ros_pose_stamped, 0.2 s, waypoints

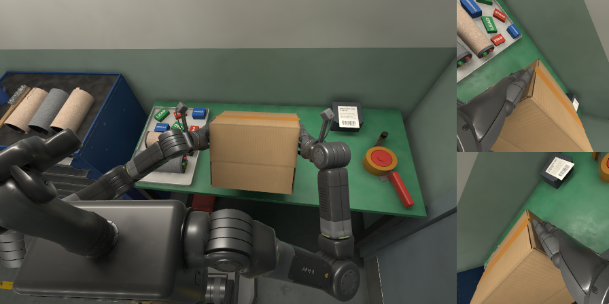R 385 -363 254, 42 84 -33, 54 -53 -66, 30, tips 54 104 75, 26 144 96, 4 154 101, -18 146 97, -40 122 85. L 406 -195 258, 20 -93 -32, -65 -37 66, 30, tips 55 -104 74, 27 -144 96, 4 -154 101, -18 -146 96, -40 -123 85. Base. Camera -99 -290 945, 53 12 -84, 4 -99 -12
right_pose: {position: {x: 0.3851, y: -0.3633, z: 0.2537}, orientation: {x: -0.804, y: -0.135, z: -0.340, w: 0.468}}
right_gripper: {position: 0.0299}
right_thumb: {thumb_x: 0.0540, thumb_y: 0.1042, thumb_z: 0.0747}
right_index: {index_x: 0.0264, index_y: 0.1441, index_z: 0.0958}
right_middle: {middle_x: 0.0040, middle_y: 0.1542, middle_z: 0.1005}
right_ring: {ring_x: -0.0182, ring_y: 0.1457, ring_z: 0.0966}
right_little: {little_x: -0.0400, little_y: 0.1224, little_z: 0.0854}
left_pose: {position: {x: 0.4062, y: -0.1949, z: 0.2584}, orientation: {x: 0.777, y: -0.234, z: 0.284, w: 0.510}}
left_gripper: {position: 0.0298}
left_thumb: {thumb_x: 0.0553, thumb_y: -0.1042, thumb_z: 0.0741}
left_index: {index_x: 0.0265, index_y: -0.1442, index_z: 0.0963}
left_middle: {middle_x: 0.0041, middle_y: -0.1539, middle_z: 0.1007}
left_ring: {ring_x: -0.0178, ring_y: -0.1458, ring_z: 0.0963}
left_little: {little_x: -0.0402, little_y: -0.1232, little_z: 0.0845}
base: {forward: 0.0000, left: 0.0000, turn_left: 0.000}

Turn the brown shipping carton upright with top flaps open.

right_pose: {position: {x: 0.3960, y: -0.3578, z: 0.2509}, orientation: {x: -0.823, y: -0.088, z: -0.258, w: 0.498}}
right_gripper: {position: 0.0274}
right_thumb: {thumb_x: 0.0564, thumb_y: 0.1022, thumb_z: 0.0758}
right_index: {index_x: 0.0274, index_y: 0.1401, index_z: 0.1008}
right_middle: {middle_x: 0.0042, middle_y: 0.1494, middle_z: 0.1064}
right_ring: {ring_x: -0.0172, ring_y: 0.1417, ring_z: 0.1006}
right_little: {little_x: -0.0399, little_y: 0.1215, little_z: 0.0856}
left_pose: {position: {x: 0.4152, y: -0.2026, z: 0.2546}, orientation: {x: 0.806, y: -0.192, z: 0.198, w: 0.524}}
left_gripper: {position: 0.0290}
left_thumb: {thumb_x: 0.0553, thumb_y: -0.1039, thumb_z: 0.0747}
left_index: {index_x: 0.0275, index_y: -0.1432, index_z: 0.0973}
left_middle: {middle_x: 0.0041, middle_y: -0.1519, middle_z: 0.1037}
left_ring: {ring_x: -0.0180, ring_y: -0.1439, ring_z: 0.0987}
left_little: {little_x: -0.0405, little_y: -0.1231, little_z: 0.0848}
base: {forward: 0.0001, left: 0.0001, turn_left: 0.000}
